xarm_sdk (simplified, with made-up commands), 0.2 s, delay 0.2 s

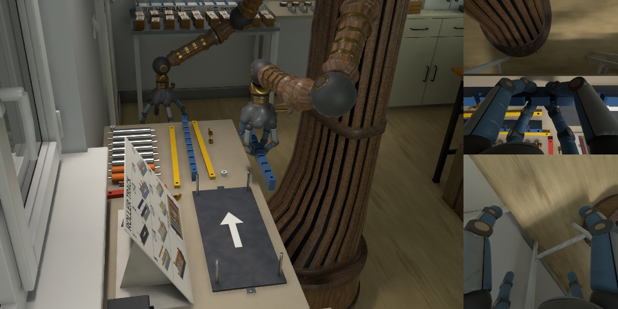R 418 -621 656, 0 0 -100, 0 100 0, 195, tips 0 -110 179, 109 0 179, 0 109 179, -109 0 179. L 338 125 890, 0 0 -100, -49 87 0, 27, tips 0 27 177, 26 1 177, -1 -20 177, -20 -2 177. Base. Camera 1090 1406 1753, -39 -76 -51, -90 44 3
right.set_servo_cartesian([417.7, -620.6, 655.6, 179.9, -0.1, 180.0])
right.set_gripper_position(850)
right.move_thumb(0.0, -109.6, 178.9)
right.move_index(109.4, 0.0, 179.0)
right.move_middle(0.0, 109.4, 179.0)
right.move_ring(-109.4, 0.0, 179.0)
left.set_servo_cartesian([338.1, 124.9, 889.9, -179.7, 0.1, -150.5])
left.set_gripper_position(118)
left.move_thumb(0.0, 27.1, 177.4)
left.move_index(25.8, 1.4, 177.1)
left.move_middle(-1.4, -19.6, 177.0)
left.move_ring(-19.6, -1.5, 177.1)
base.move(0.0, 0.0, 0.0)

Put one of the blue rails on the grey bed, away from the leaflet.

right.set_servo_cartesian([417.6, -620.7, 655.8, 180.0, -0.1, 180.0])
left.set_servo_cartesian([369.0, 217.5, 904.1, -180.2, 0.1, -150.4])
left.set_gripper_position(54)
left.move_thumb(0.0, 15.6, 171.6)
left.move_index(8.8, -4.6, 168.1)
left.move_middle(2.6, -3.8, 168.1)
left.move_ring(-4.6, 4.5, 168.1)
